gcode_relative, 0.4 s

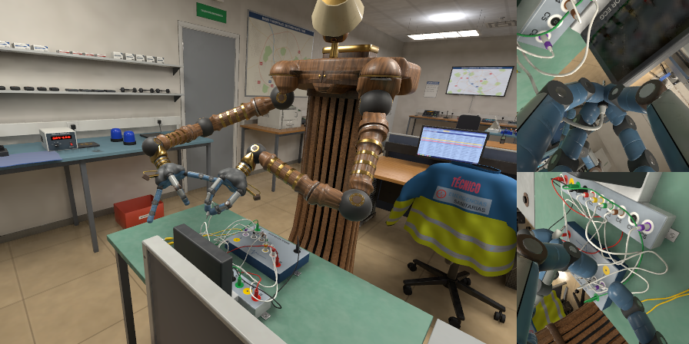R 707 -177 215, -9 74 -66, -50 -61 -61, 25, tips 0 -22 163, 146 0 158, 0 22 163, -146 0 158. L 680 -59 224, 76 -4 -64, 2 100 -4, 6, tips 0 12 178, 11 2 178, 1 -14 179, -14 0 178. Base. Camera 1219 665 661, -70 -65 -30, -69 72 5

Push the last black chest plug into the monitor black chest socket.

T1 G91 G1 X10.5 Y-44.4 Z-41.5 A-14.5 B0.0 C-5.4 S24.4
T2 G91 G1 X14.0 Y-10.4 Z-25.0 A-5.1 B10.6 C10.6 S0.0
